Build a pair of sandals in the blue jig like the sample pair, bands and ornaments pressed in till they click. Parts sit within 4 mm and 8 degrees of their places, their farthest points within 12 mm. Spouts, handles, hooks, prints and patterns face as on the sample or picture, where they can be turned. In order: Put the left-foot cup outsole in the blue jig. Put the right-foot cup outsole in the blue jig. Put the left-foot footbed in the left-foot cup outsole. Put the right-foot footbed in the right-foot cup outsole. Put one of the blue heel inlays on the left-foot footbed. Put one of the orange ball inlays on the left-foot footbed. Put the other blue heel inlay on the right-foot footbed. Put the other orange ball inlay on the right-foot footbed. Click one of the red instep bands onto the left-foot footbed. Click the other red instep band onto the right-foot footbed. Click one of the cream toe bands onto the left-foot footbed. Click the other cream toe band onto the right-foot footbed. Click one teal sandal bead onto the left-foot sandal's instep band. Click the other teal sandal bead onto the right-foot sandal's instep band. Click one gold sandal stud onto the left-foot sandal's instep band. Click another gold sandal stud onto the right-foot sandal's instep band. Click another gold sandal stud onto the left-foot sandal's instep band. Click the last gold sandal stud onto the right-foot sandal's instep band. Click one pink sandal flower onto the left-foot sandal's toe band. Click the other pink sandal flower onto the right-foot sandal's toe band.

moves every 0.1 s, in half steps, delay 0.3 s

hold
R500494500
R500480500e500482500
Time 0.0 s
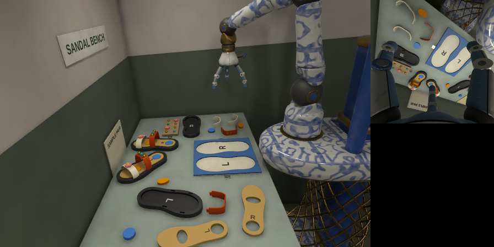C526 R546584531500600500496500400142t500418647i571541647m429541647e603496478

R500468500e498464501
R500466500e497460499
R500476500e498472501
hold
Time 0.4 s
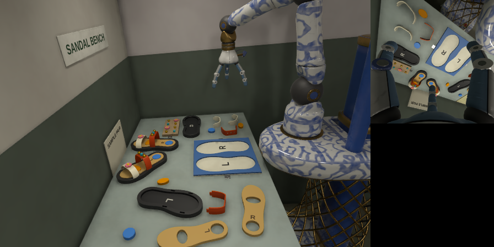C526 R546581531500600500496500400142t500418647i571541647m429541647e603495478

hold
R500498500
hold
hold
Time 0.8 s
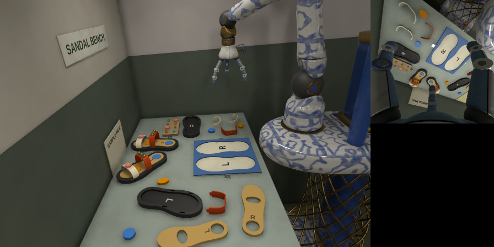C526 R546577531500600500496500400142t500418647i571541647m429541647e603489478

R488512475500498500500t500503500i497499500m503499500
R474526446t500509503i488493504m512493504
R462536427500496500500t500502500i499499500m501499500
R457540416500494500500t500508502i490494503m510494503
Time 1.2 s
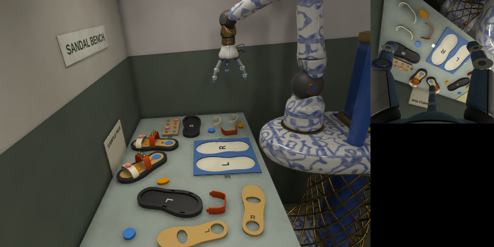C526 R546577530500600500496500400142t500418647i571541647m429541647e603489478

R457542412500494500500t500518503i477486503m523486503
R456544410t500501500i498499500m502499500
R456544410498496501500t500491497i511507496m489507496
R456542413498494501500
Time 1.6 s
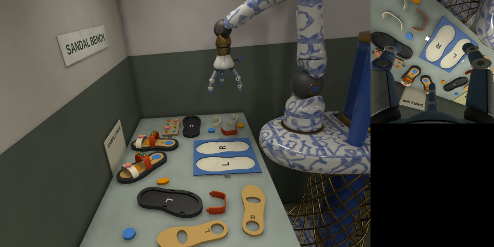C526 R537585514500600501499501400128t500427649i562536649m438536649e602489476

R456544413499494503500
R455544411499494503500
R457542412498494501500e449512464
R455542411498496501500i501500500m499500500e447516459
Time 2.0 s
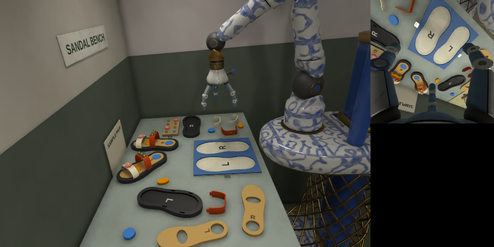C526 R528595494501600501503501400137t500422647i566538647m434538647e595490473

R455544411499496503500
R455544411499494503500
R456542413498494501500
R454542414498494501500
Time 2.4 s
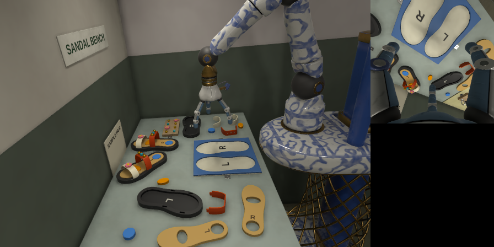C526 R518604475500600501507500400141t500421647i568540647m432540647e584493466

R456544413
R455544411499496503500
R453544412499494503500
R453542412498494501500e457548448
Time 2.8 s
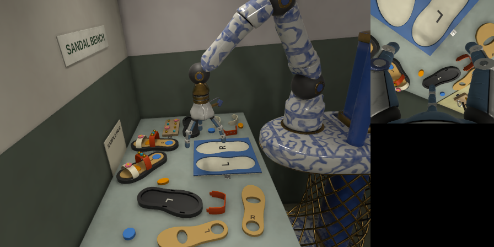C526 R509614455500600500511500401142t500421647i568539647m432539647e573498457

R454542414498494501500
R454544414499494503500
R455546415499496503500
R459548420499496503500
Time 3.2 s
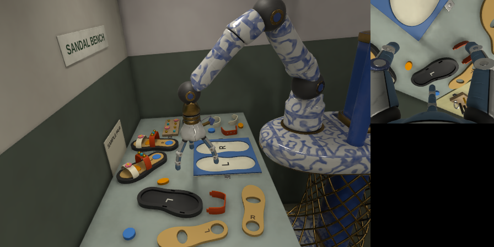C526 R499624436500600500515500401142t500421647i568539647m432539647e563508446

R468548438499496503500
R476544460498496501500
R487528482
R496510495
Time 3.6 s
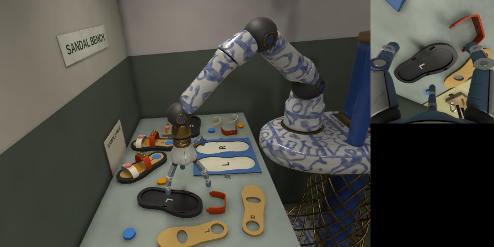C526 R491634418500600500518500402142t500421647i568539647m432539647e554521436

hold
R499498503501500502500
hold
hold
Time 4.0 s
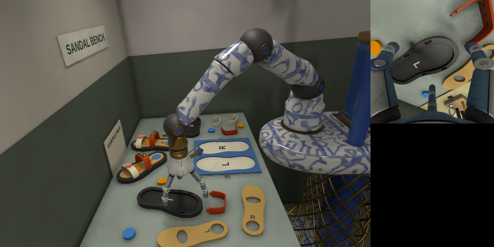C526 R489639414500600500519500402142t500421647i568539647m432539647e551527433

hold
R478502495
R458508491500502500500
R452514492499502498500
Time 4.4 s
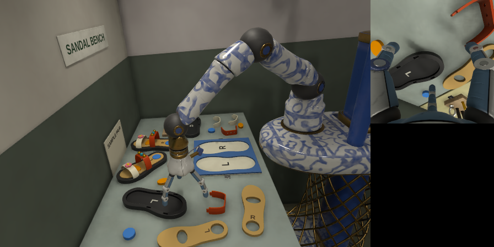C526 R489639414499600500519500402142t500421647i568539647m432539647e551527433

R457516494
R476510496498500501500
R493504499
hold
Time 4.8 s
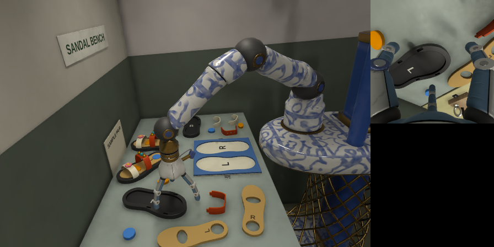C526 R480641413500600500518500402142t500421647i568539647m432539647e546533433

hold
R488510499
R479522499
R484530499
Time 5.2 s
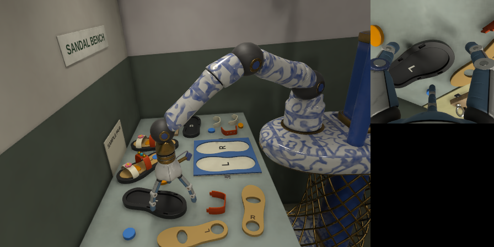C526 R478642412500600499518499402142t500421647i568539647m432539647e544536433

R496530500t500503500i498499500m502499500
R500522500t500505500i496498500m504498500
R501514502i496498500m504498500
Rt500503501i496498501m504498501
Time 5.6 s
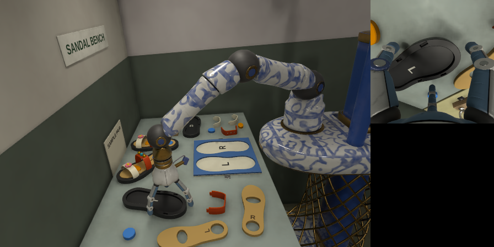C526 R475647412500600500518500402141t500422647i568539647m432539647e542541433

Rt500511502i485491503m515491503
Rt500500501i497498501m503498501
Rt500506501i490494501m510494501
Rt500515501i478488501m522488501
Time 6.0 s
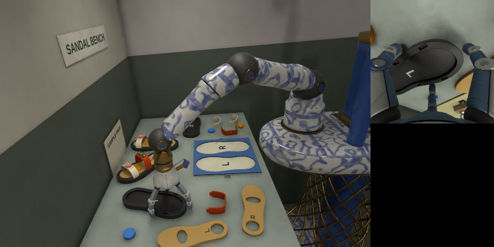C526 R476650412500600499518499402132t500426647i564537647m436537647e541543433

Rt500525501i467481499m534481499
hold
Ri468483499m533481499
hold
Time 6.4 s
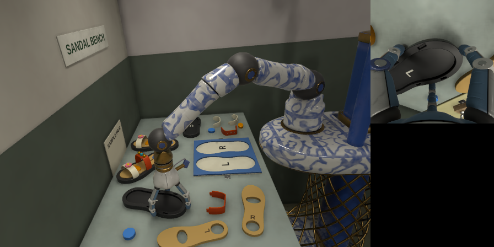C526 R476649412500600499518499402119t500431648i558532648m442533648e541543433

Ri468484499
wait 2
R500494500
R501486502500504500500
R508472512500520500500e515474495
R518464524500536500500
R526468536500552500500
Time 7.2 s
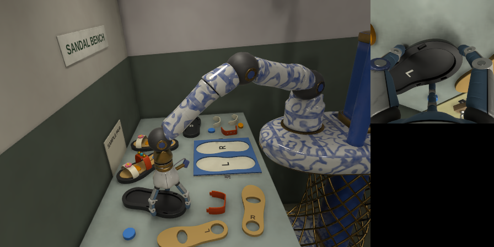C526 R476649412500600499518499402117t500432648i557532649m442533648e541543433

R531480545500562500500i468485499m533480499
R533488546500566500500
R533492546500566500500
R533494546500566500500
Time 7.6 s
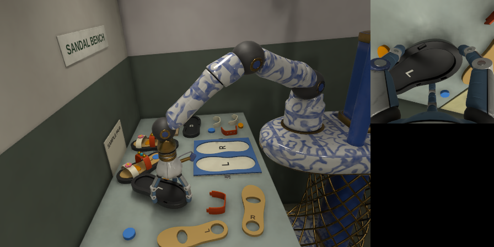C526 R480643418500600499487499401117t500432648i557532649m442533648e545535433

R533494546500566500500e522478494
R533494546500566500500
R533494546502566499500
R533494546502566499500
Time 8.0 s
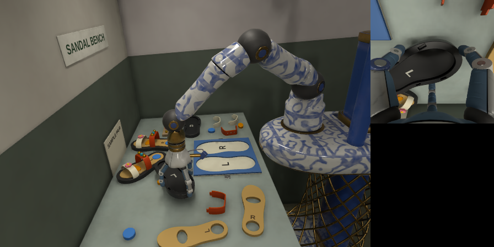C526 R487641428499600499441498419117t500432648i556532649m442533648e549528434

R533494544500566500500
R533494544500566500500
R533494546500566500500
R533494546500564500500e513488496
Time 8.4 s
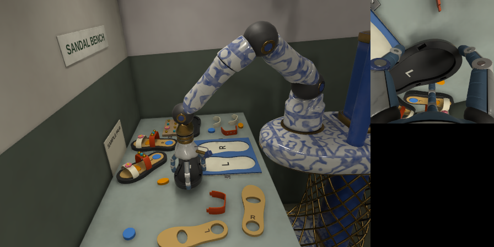C526 R493640437499600499412499452117t500432648i556532649m442533648e554523434

R533494546499564498500
R533494546499566498500
R533496546502566499500
R533496544502564499500
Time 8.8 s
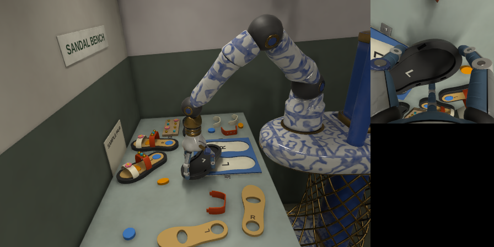C526 R501639448498600499400499506117t500432648i556532649m441533648e557519434

R533496544500564500500
R533498546500566500500e505498497
R533502546499564498500
R530514539501556497500
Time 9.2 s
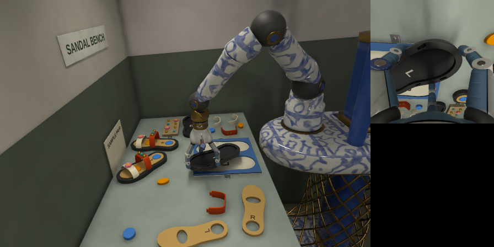C526 R508638458499600499416499554117t500432648i556532649m441533648e559517435

R524522531502544499500
R513516518502526499500
hold
hold
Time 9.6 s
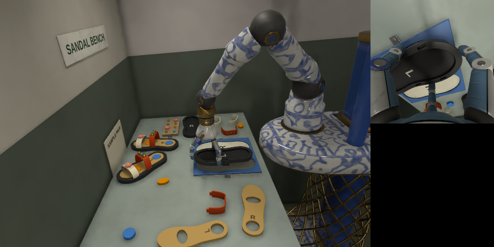C526 R514640467499600499447500585117t500432648i556532649m441533648e559516435

hold
R502514499499498498500
R504528498498498496500
R502530499t499523501i469486499m534482499
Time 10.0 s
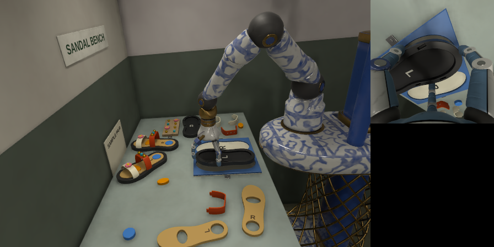C526 R516642468499600500454500589117t500432648i556532649m441533648e558518435

R502524499497500499500t499517502i476489501m526486501
R502512499t500506501i492496501m509495501
R501504502t500499500i501500500m499500500
Rt500499500i501500500
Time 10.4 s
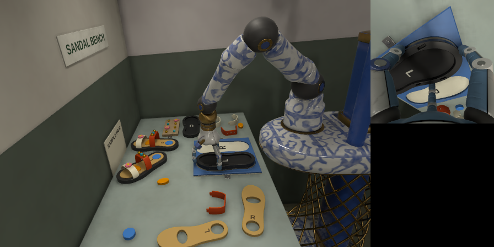C526 R516647468501600499453501588117t500432648i556532649m442533648e555520436

Rt500498500i501501501m499500501
Rt500498500i501501501m499501501
Rt500497500i502501501m498501501
Ri501501500m498501500
Rt500497499i502502499m498501499
Ri503502498m499501498
hold
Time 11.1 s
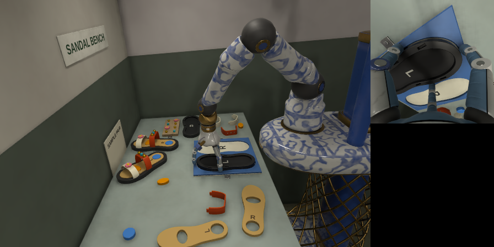C526 R516648468501600498454502589124t500428648i559534649m438535649e553521437

Ri503502498m499501499
hold
R500498500
R500490500m499501500
R500482504500498500500t500502500i499500500m500501500
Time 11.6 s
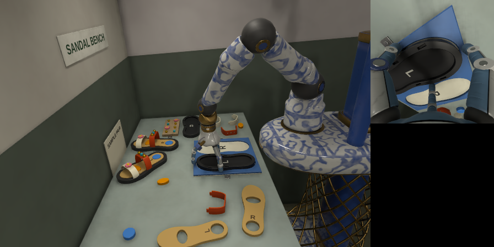C526 R516648468501600498454502589132t500425647i564537647m436536647e553521437

R495470531500494500500t500501500e504486513
R488462563500492500500m501500500e497486530
R485470589500490500500e481494547
R484484605500486500500e469504560
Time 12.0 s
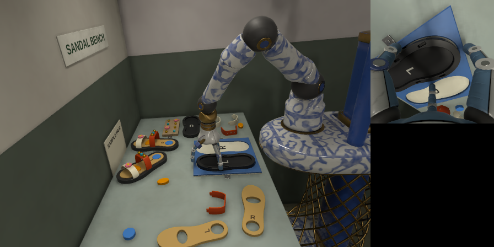C526 R516646469501600498452502588132t500426647i564537647m436537647e554520437

R482492611500484500500e462512565
R482496611500486500500e463516567
R482498611500486500500e464520568
R481496612501486502500e469522568
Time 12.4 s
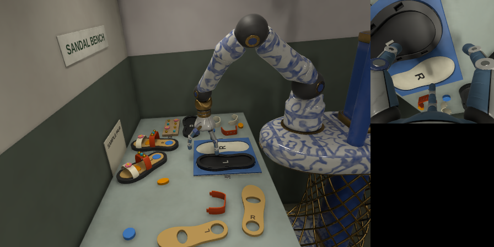C526 R512640489500600498445502583131t500426647i563537647m436537647e551519446

R482496611503486501500
R482496609503486501500
R482498609501486502500
R482498609501486502500
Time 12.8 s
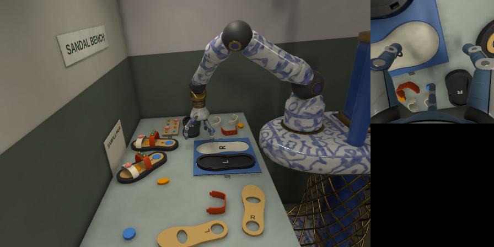C526 R508639513500600498436502577131t500426647i563537647m436537647e543523461

R482496611501484502500
R482496609501484502500e487542575
R482498609503486501500
R482498609503486501500
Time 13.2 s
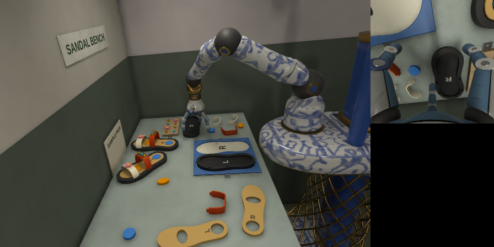C526 R504639537500600498428501569131t500426647i563537647m436537647e538529478

R482500611501486502500
R482506604501486502500
R483518584501488502500
R489524559501492502500
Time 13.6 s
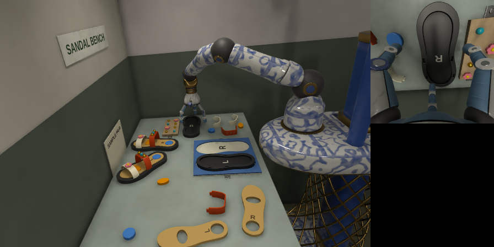C526 R501638558501600499421501562131t500426647i563537647m436537647e536539496

R495518531
hold
hold
hold
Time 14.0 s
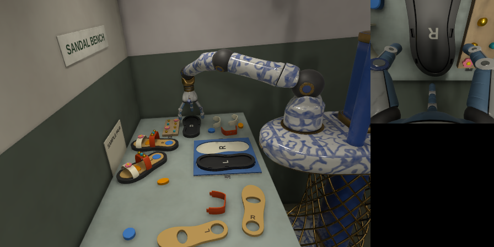C526 R498641577501600498416501555131t500426647i563537647m436537647e539553513

R498510501503500501500
R500520500504500503500
R499528498
R500530500
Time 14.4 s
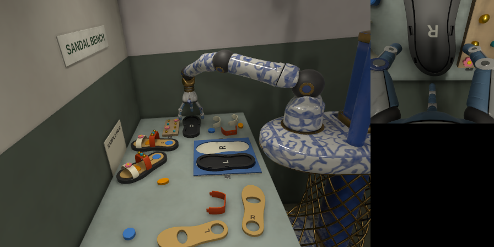C526 R497643578500600499416500555131t500426647i563537647m436537647e539554514

R500524500
R500512500
R500504500
hold
